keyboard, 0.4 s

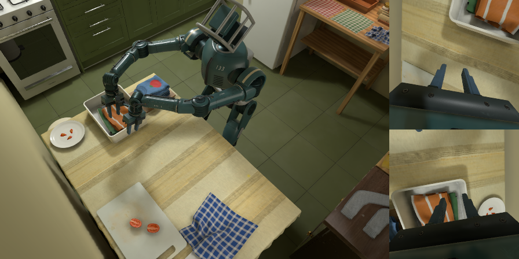R -432 1231 972, -7 94 -34, -70 -29 -65, 38. L -319 1230 863, -24 95 -18, 66 29 69, 38. Base. Camera 2180, 1 82 58, 100 -1 0

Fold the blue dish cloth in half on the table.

B -7 65 2.5
